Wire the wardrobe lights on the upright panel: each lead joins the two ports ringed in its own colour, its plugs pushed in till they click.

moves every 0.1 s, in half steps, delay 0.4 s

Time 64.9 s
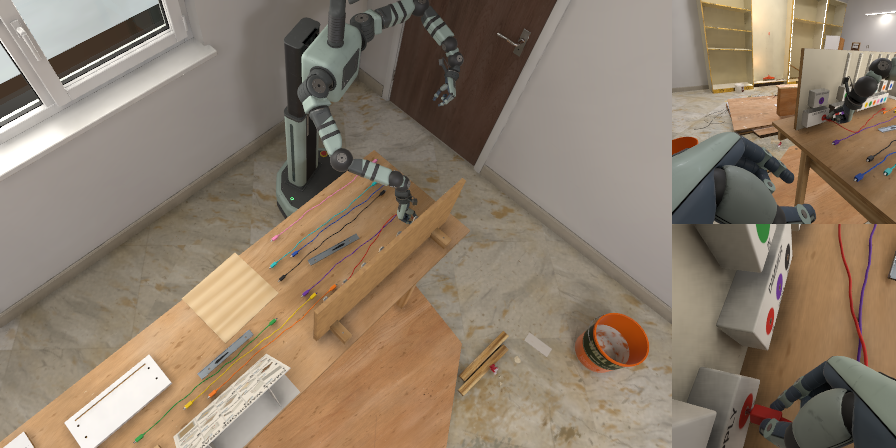C561 R604956506578561482438569464001t512530604i514549606m505538553r491536547e523892538 L637914639434561457446501584014t513480605i513442606m505464563r492466555e610860729

hold
Rt506523490i503474487
R509496501t507527486i504471483
R513496499t507528486i504470483
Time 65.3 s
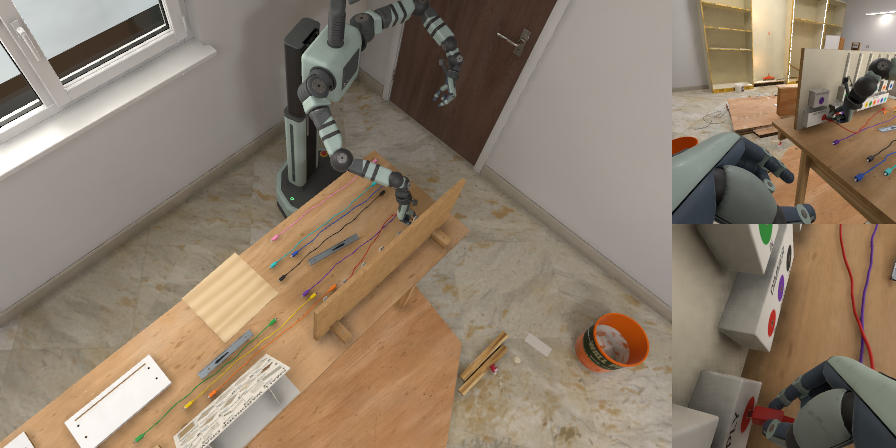C561 R605956505578561482438569464000t509531603i515549605m505538553r491536547e523892538 L637914638434561457446500584014t513480605i513442606m505464563r492466555e610860729

R514494498i505470482
R516494497
R520492496
R520492496
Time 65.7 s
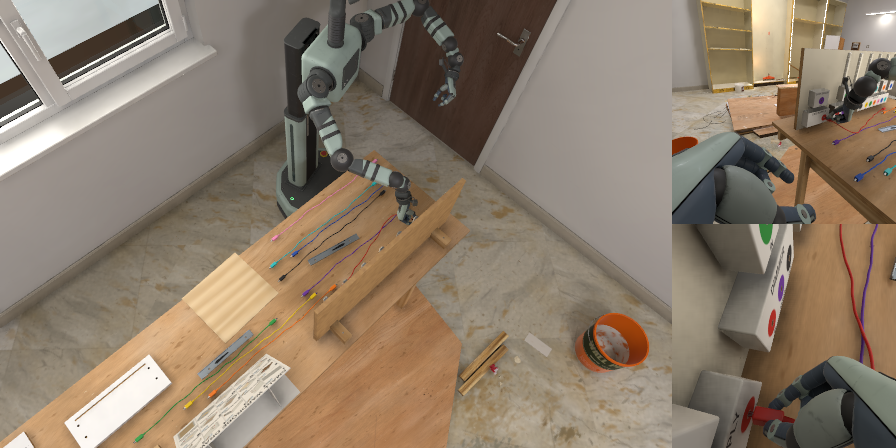C561 R605956505577561482437569464000t508531603i514549605m505538553r491536547e524892538 L637914638434561457446500584014t513480605i513442606m505464563r492466555e610860729

hold
R519494498
hold
R517494499
